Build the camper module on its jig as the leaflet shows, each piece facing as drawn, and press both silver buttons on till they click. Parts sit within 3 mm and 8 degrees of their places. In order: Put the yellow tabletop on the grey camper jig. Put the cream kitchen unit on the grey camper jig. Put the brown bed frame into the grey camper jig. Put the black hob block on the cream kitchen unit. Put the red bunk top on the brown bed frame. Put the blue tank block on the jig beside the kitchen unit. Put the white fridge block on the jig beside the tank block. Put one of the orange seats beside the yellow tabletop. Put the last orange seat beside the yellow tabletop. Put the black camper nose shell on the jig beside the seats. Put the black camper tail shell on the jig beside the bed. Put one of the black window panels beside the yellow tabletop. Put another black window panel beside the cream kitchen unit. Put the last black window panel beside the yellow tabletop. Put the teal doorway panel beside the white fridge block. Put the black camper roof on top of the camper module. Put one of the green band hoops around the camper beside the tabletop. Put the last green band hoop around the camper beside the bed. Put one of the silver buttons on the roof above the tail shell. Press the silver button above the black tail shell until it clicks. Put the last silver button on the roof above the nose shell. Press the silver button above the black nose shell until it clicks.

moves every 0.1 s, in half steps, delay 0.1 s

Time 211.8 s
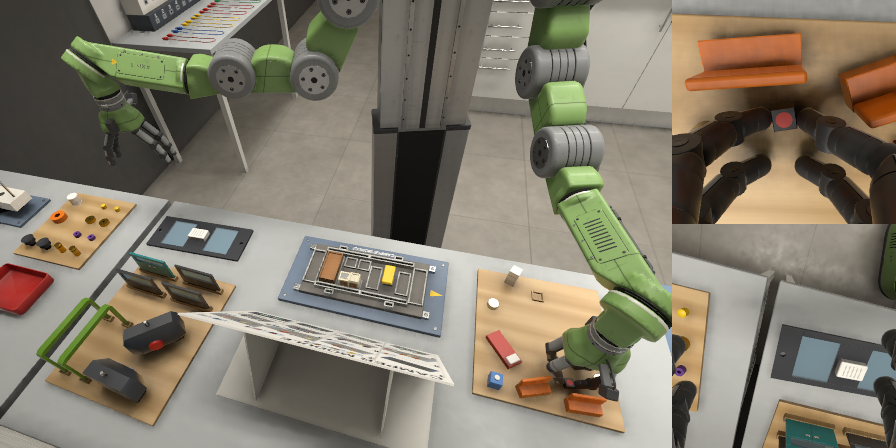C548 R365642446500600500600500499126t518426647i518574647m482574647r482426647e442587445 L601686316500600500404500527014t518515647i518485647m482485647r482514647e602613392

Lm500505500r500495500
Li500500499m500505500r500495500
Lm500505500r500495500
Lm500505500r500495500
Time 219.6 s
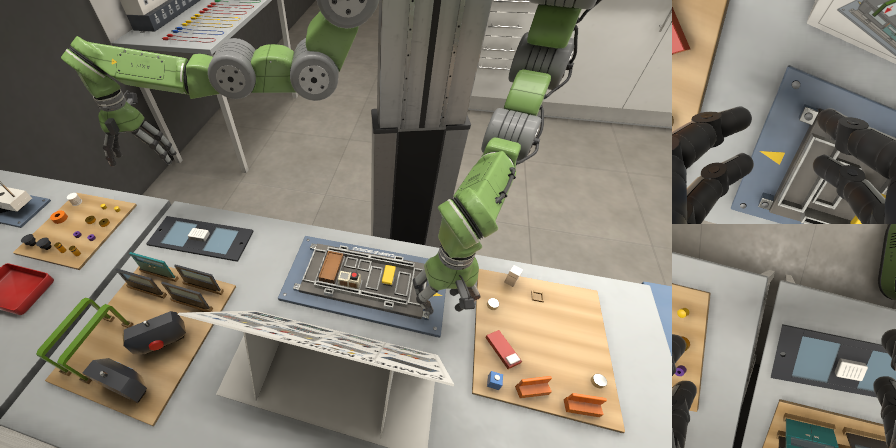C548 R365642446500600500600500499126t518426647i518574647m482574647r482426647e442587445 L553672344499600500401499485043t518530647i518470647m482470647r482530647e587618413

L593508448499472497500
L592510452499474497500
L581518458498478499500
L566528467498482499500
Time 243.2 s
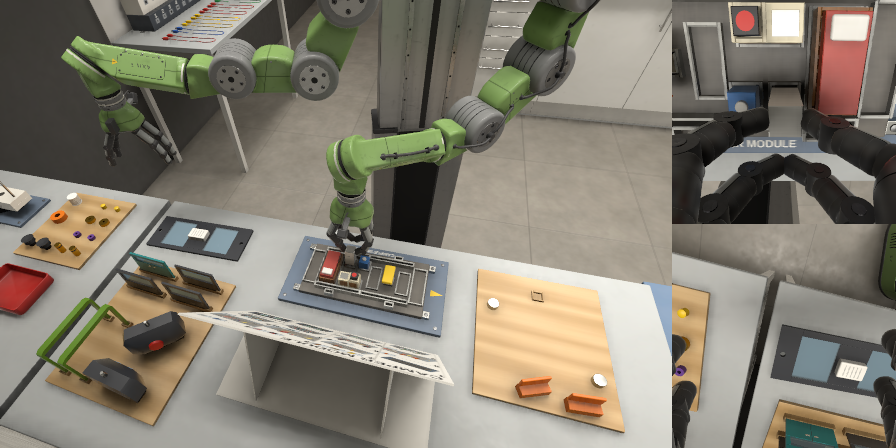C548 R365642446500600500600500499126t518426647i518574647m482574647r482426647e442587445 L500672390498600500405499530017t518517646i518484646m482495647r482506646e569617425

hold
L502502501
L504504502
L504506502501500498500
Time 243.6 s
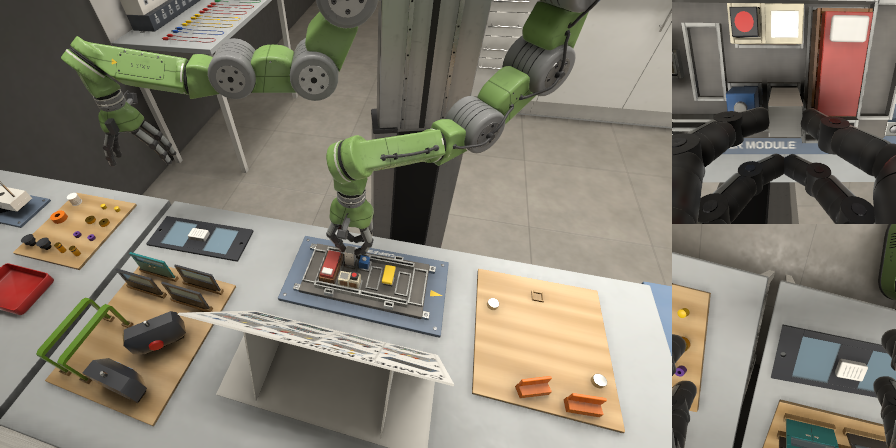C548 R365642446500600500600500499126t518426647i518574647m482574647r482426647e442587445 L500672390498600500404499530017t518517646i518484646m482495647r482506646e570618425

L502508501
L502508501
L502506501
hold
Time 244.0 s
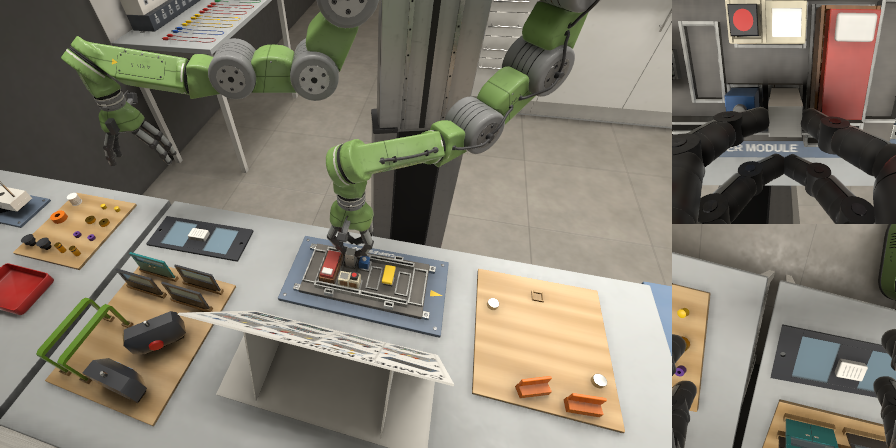C548 R365642446500600500600500499126t518426647i518574647m482574647r482426647e442587445 L500674389499600500404499530017t518517646i518484646m482495647r482506646e569618425

hold
Lt500494498i500509497m500511495r500490495
L501502503t500498499i500503499m500504498r500496498
Lt500501500i500499500m500499500r500501500
Lt500501500i500499500r500501500
Lt500502500i500498500m500498500r500502500
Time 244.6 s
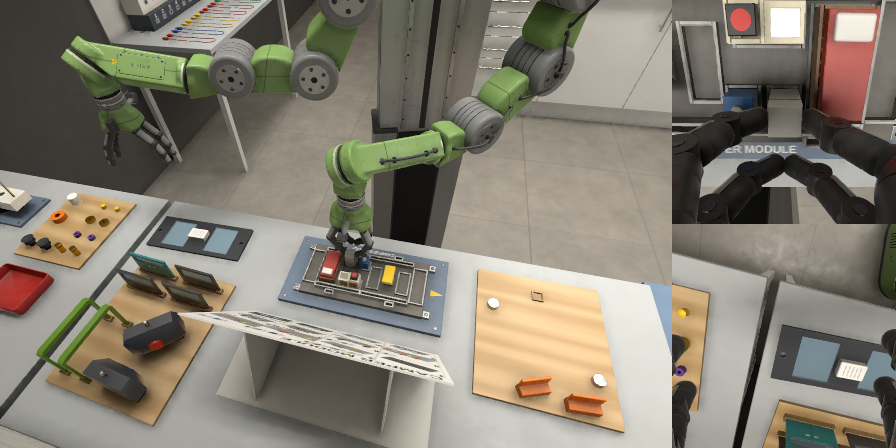C548 R365642446500600500600500499126t518426647i518574647m482574647r482426647e442587445 L500675390499600500404499530020t518518646i518482646m482493647r482508647e569618425

L502498501t500503500i500498500m500498500r500502500
L502486501t500506500i500495500m500493500r500507500
L505472498t500500501i500499500m500492500r500508500
L518458488500490500500t500497500i500502500m500492500
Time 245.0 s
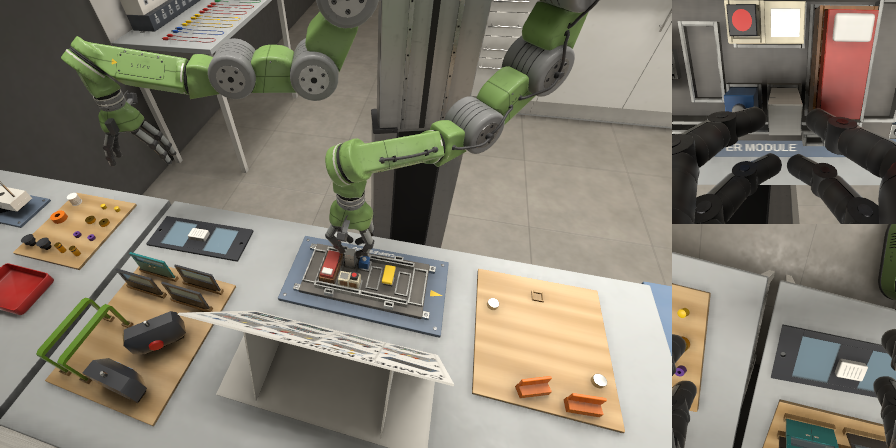C548 R365642446500600500600500499126t518426647i518574647m482574647r482426647e442587445 L500672389499600500404499530028t518523646i518479646m482488647r482513647e569617425

L533452473500478500500t500495500i500504500
L551462456500468500500t500496500
L565478443500460500500
L570490436501454498500
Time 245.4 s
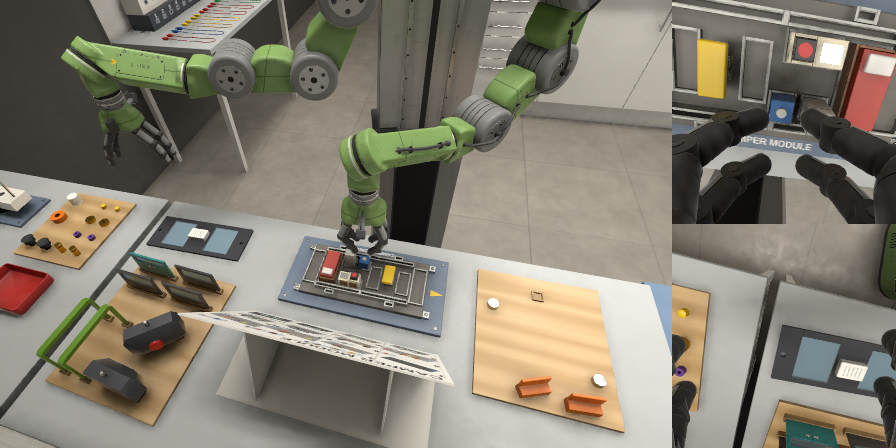C548 R365642446500600500600500499126t518426647i518574647m482574647r482426647e442587445 L512664379499600500400499503018t518517647i518482646m482483647r482517647e574616423

L570496436501452498500
L572500437499454497500
L572500437499454497500
L569500438500454500500
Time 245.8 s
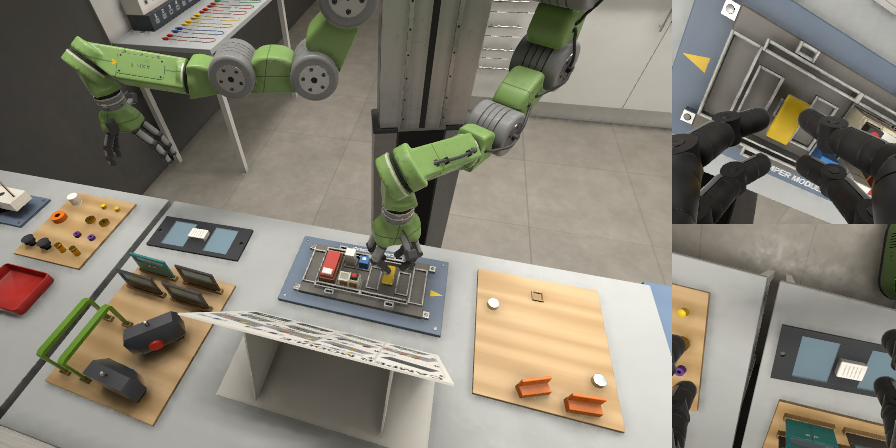C548 R365642446500600500600500499126t518426647i518574647m482574647r482426647e442587445 L525664366499600500404499472018t518517647i518483646m482483647r482517647e580617419

L569500438500454500500
L572498437499454497500
L572498437499454497500
L569500438498454499500
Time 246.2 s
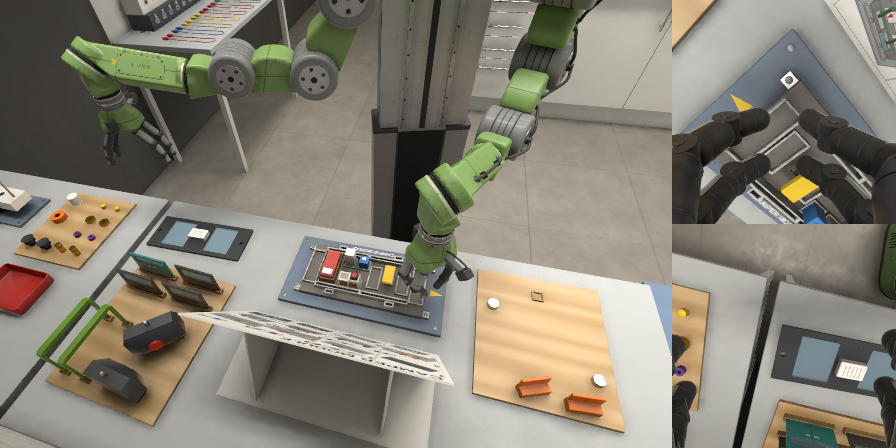C548 R365642446500600500600500499126t518426647i518574647m482574647r482426647e442587445 L540664352500600500419500441018t518517647i518483646m482483647r482517647e583617414

L569500438498454499500
L572498437499454497500
L571498439501454498500
L571498439500454500500
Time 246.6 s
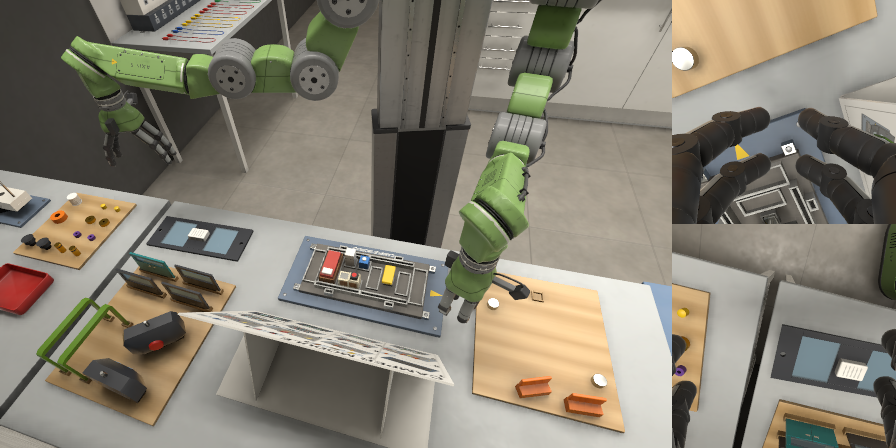C548 R365642446500600500600500499126t518426647i518574647m482574647r482426647e442587445 L557664336500600501448501414018t518517647i518483646m482483647r482517647e587616407

L569498438498454499500
L569498438498454499500
L571498439498454499500
L571504439498454499500
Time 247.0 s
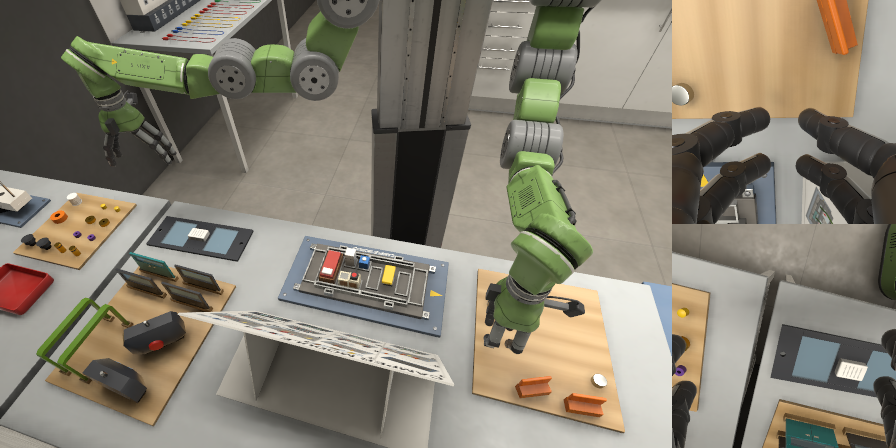C548 R365642446500600500600500499126t518426647i518574647m482574647r482426647e442587445 L570664324500600501477501403018t518517647i518483646m482483647r482517647e590614397

L569512440498456499500
L561526448498460499500
L550540458498468499500
L529540478498482499500
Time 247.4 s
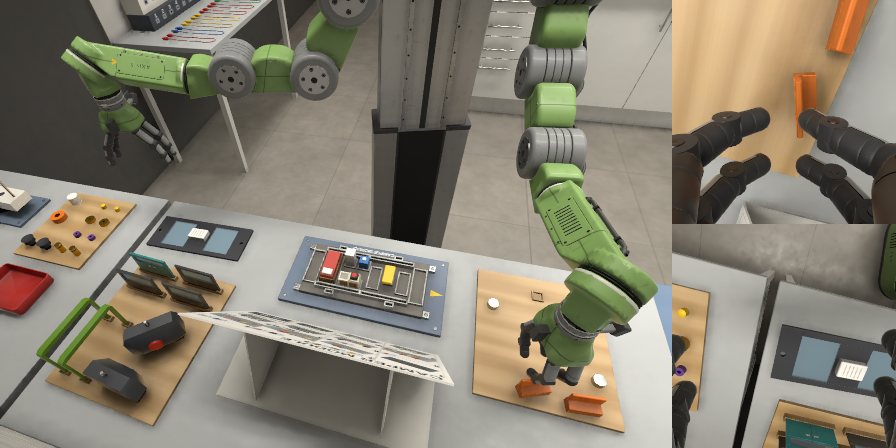C548 R365642446500600500600500499126t518426647i518574647m482574647r482426647e442587445 L583670312500600501506501400018t518517647i518483646m482483647r482517647e595611388

L509530493
L501516503
hold
hold
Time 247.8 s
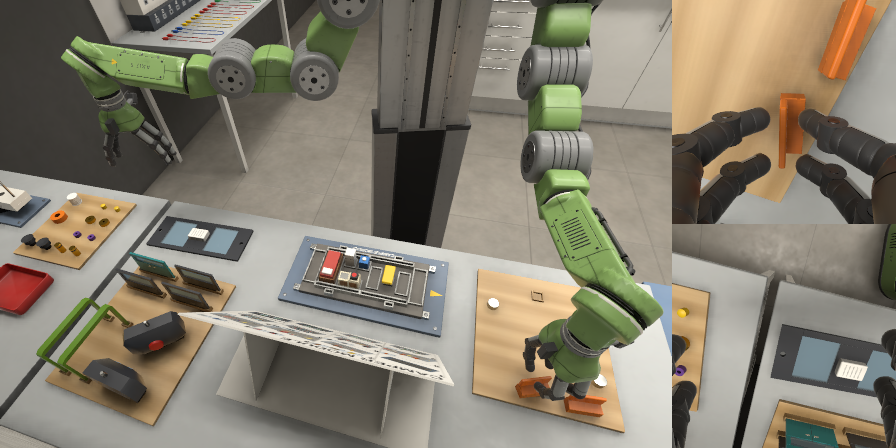C548 R365642446500600500600500499126t518426647i518574647m482574647r482426647e442587445 L584674311501600501509501400018t518517647i518483646m482483647r482517647e595612387

hold
L501504503
L502512501499500502500
L502518501
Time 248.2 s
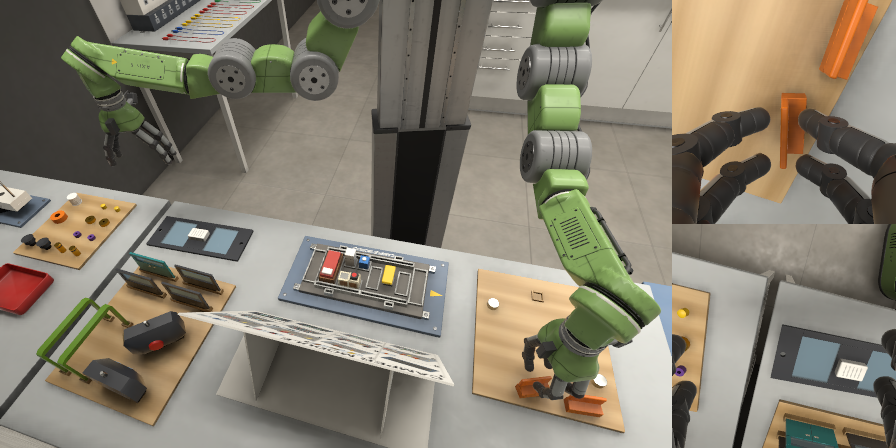C548 R365642446500600500600500499126t518426647i518574647m482574647r482426647e442587445 L584676311500600500509500400018t518517647i518483646m482483647r482517647e595612387

L501520503t500497500i500502500m500504500r500497500
L501518503t500495500i500504500m500506500r500495500
L501512503t500495500i500504500r500495500
Lt500495500i500504500m500506500r500494500
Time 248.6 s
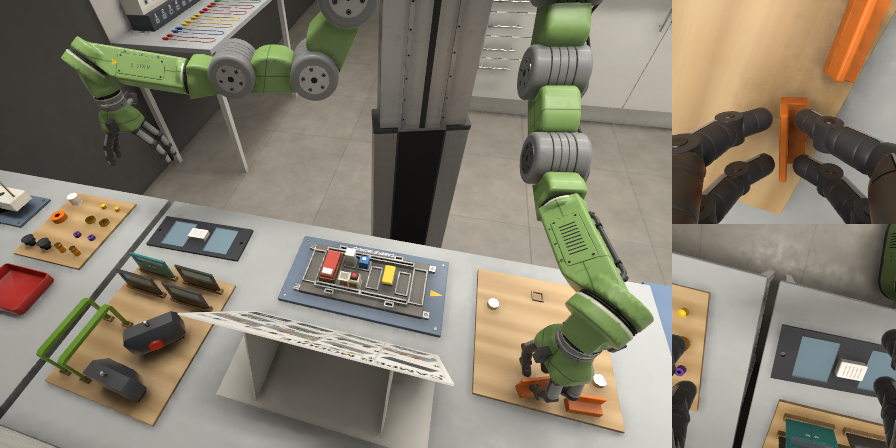C548 R365642446500600500600500499126t518426647i518574647m482574647r482426647e442587445 L584679311500600500509500400010t518512647i518486646m482488647r482513647e595612387

L501502503t500495500i500504500m500506500r500494500
Lt500495500i500504500m500506500r500494500
Lt500495500i500504500m500501499r500499499
L503498503t500498499i500502499m500505498r500496498
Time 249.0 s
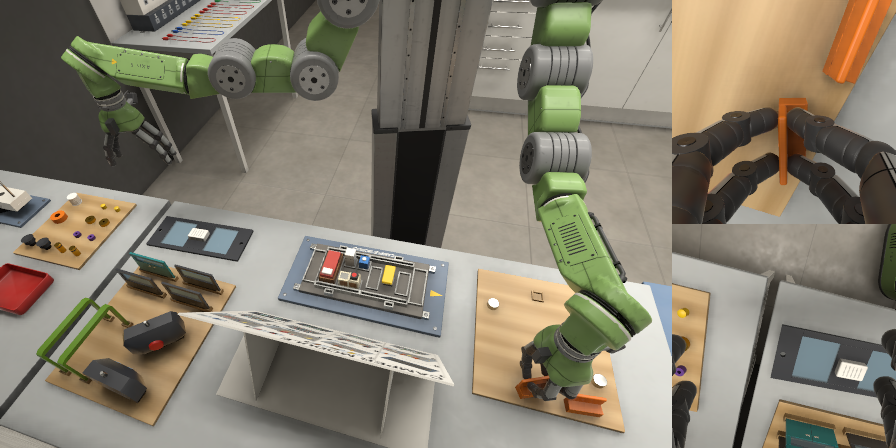C548 R365642446500600500600500499126t518426647i518574647m482574647r482426647e442587445 L584679311500600500509500400003t518507647i518488647m482490648r482510647e595612387

L503490503t500496497i500507497m500510495r500491496
L502476501t500492496i500512494m500515493r500486494
L502450501t500491496i500513494m500516493r500484493
L498430506500498500500
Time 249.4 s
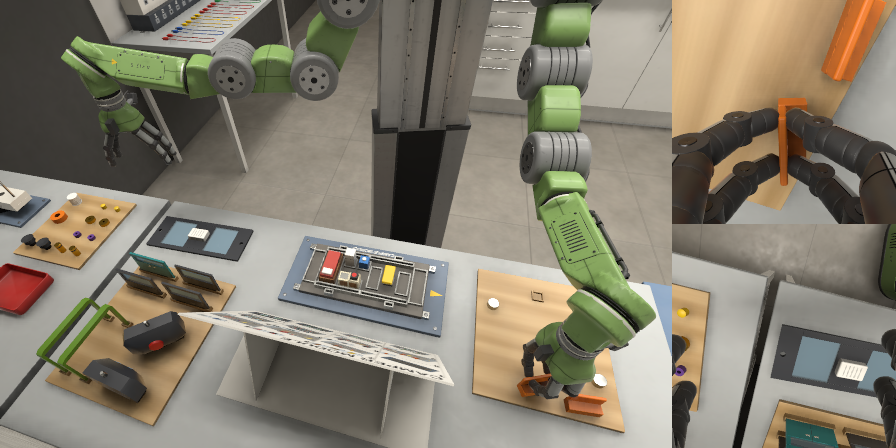C548 R365642446500600500600500499126t518426647i518574647m482574647r482426647e442587445 L584674311500600500509500400001t518507646i518490646m482492647r482509647e595612388

L481424520500490500500
L463428536500482500500
L443452552500474500500r500486494
L430480564502468501500
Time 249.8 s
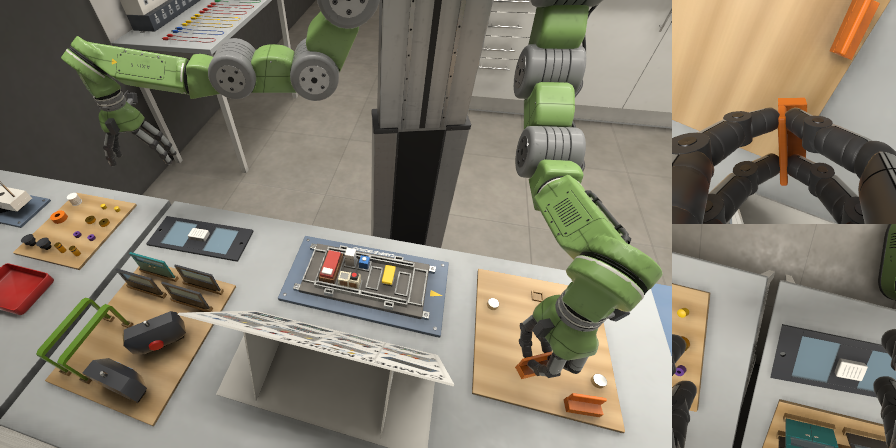C548 R365642446500600500600500499126t518426647i518574647m482574647r482426647e442587445 L576660318500600499521499402001t518507646i518490646m482492647r482509647e592612393

L426496568502466501500
L424498568502464501500
L423500570502464501500
L423500570502464501500
